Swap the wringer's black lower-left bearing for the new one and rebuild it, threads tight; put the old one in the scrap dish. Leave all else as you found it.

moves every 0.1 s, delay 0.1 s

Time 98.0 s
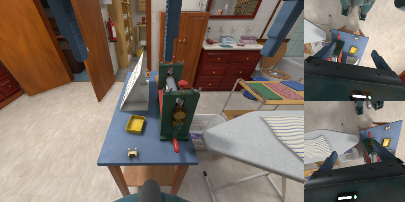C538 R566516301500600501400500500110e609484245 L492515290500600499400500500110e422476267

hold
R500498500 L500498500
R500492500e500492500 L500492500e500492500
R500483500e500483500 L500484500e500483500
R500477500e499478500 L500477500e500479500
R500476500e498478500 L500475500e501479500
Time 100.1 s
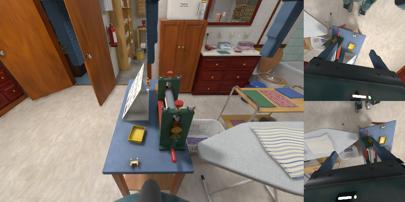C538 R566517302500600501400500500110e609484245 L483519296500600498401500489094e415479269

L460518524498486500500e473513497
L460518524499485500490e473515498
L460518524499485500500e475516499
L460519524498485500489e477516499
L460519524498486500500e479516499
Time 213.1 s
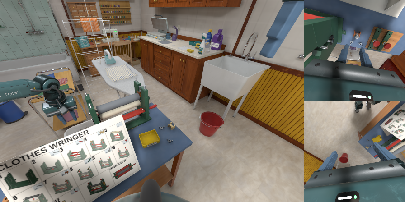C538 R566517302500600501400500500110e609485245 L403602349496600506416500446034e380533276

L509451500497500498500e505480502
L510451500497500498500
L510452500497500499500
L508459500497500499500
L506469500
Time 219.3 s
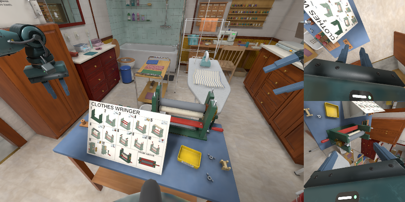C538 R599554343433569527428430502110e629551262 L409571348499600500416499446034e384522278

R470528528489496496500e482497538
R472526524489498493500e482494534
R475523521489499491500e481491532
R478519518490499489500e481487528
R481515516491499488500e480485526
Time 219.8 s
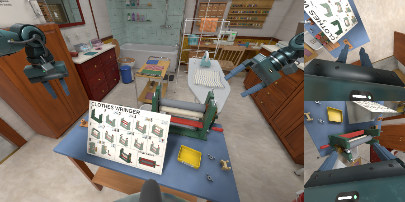C538 R584568357443582508419443512110e619547281 L409571348499600500416499446034e384522278

R486510516493500487500e480481525
R490507514494501486500e480480521 Le500500500
R494503512495501485500e480481518
R497499511497502485500e482481515
R500495511498502485500e482479512
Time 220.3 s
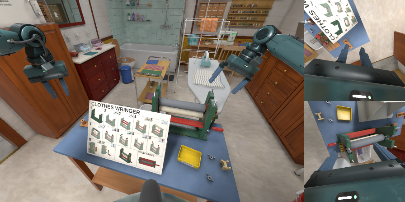C538 R579570364468595499407468519110e608536292 L409571348499600500416499446034e384522278

R502493510499502486500e483480511
R504492509500503487500e486482507
R505491507500503489500e487485507
R505490506500503490500e488486504
R505490505500503491500e489487503
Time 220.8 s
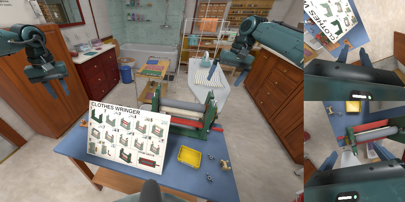C538 R581565369493600499403493525110e599527297 L409571348499600500416499446034e384522278

R505492504501502493500e493491502
R504494503501501495500e495493501
R503495502500501496500
hold
hold
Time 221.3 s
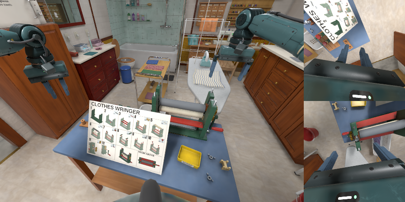C538 R582562370500600499404500526110e596523298 L409571348499600500416499446034e384522278

hold
R500506500501500500485
R500512500501500500469
R500514500
R500514500500500500464
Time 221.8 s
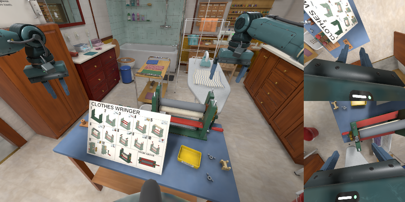C538 R582567370500600500404500526087e598525298 L409571348499600500416499446034e384522278

R500513499
R500513499500500500466
R500514500
R500514500500500500470
R500514500
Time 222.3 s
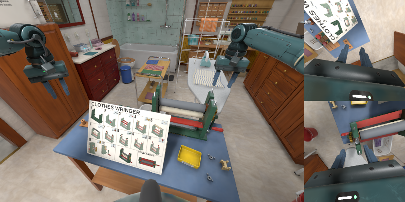C538 R582574370500600500404500526046e600528297 L409571348499600500416499446034e384522278

R500515500
R500520500
R500522499e504507498
R500514500e502503499
R500505500e501502499
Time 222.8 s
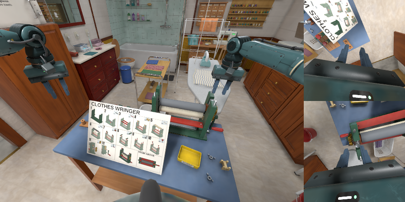C538 R582584370500600500404500526034e601532297 L409572348499600500416499446034e384522278

hold
hold
hold
R497507505
R494516510
R494522510
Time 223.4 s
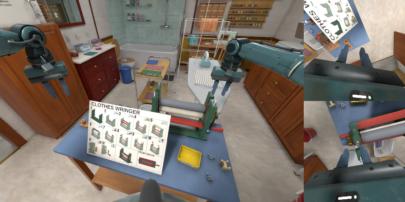C538 R582586372500600500404500526034e598534299 L409571348499600500416499446034e384522278

R497524506
R500523502500500499500
R500521500
R500521500
R500519500e500505500 Le500500500
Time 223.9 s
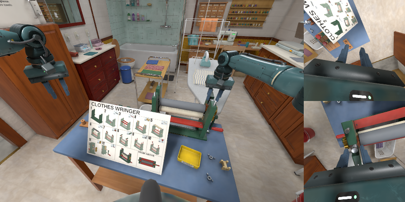C538 R580600374501600500404501526034e596540300 L409571348499600500416499446034e384522278

R500512500
hold
hold
R500500500500500500480
hold
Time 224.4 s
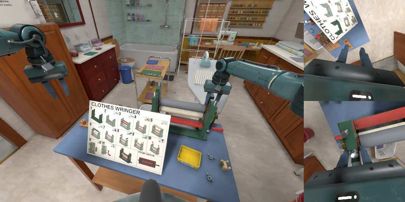C538 R580603374501600500404501526034e596541301 L409572348499600500416499446034e384522278

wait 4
R500499500500500500493
hold
hold
R500500500
hold
hold
hold
R500490500
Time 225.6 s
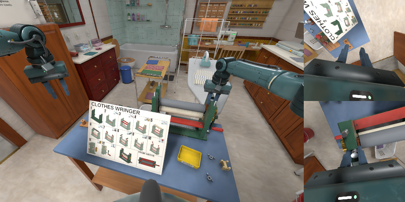C538 R580603374501600500404501526020e596541301 L409572348499600500416499446034e384522278

R500479500
R500474499
R500474500
R500475500
R499474500
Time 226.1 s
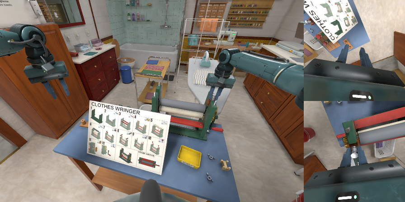C538 R581591374501600500404501526020e596535300 L409571348499600500416499446034e384522278

R500473500500499500500
R501473500501498500500
R504476497501497500500
R509479494501496500500e508488494
R516489489501495500500e517493488
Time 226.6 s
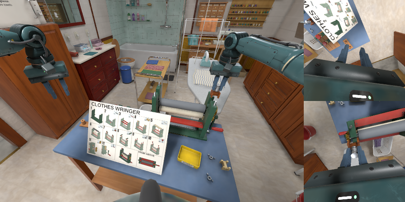C538 R582576372501600502402501522020e598529298 L409572348499600500416499446034e384522278

R521502484501495500500e525500483
R524519480501494500500e530507479
R524533477501492500500
R521541477502491500500
R517544478502491500500
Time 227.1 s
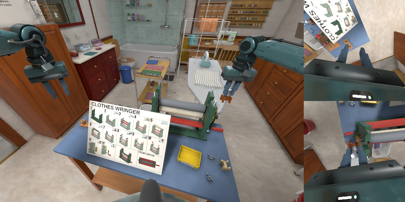C538 R594586363501600504401501510020e614534286 L409571348499600500416499446034e384522278

R513546480502492500500
R510548481502492500500
R508548482502491501500e513514485
R506548483502491501500e510511485
R504549484502491500500
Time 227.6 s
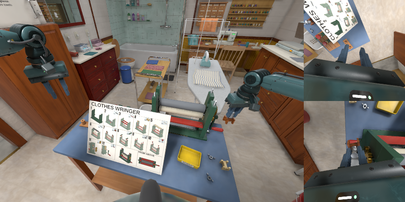C538 R600612352500600508400500493020e622543276 L409571348499600500416499446034e384522278

R502549485502491500500
R500548485502492501500
R499547486502492500500
R499540489502493500500
R499530493501496500500
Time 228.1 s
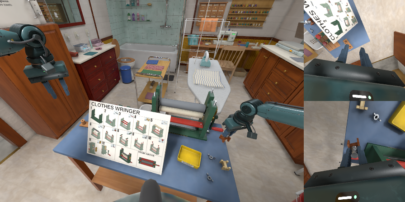C538 R600639344498599512403500477020e623552273 L409571348499600500416499446034e384522278

R499521497501498500500
R499515499
R500511500e497502504
R500508500
R500504500
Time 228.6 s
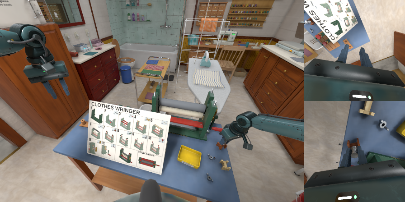C538 R600649343497599513403500474020e622555275 L409571348499600500416499446034e384522278

hold
hold
R500500500500500500514
hold
hold
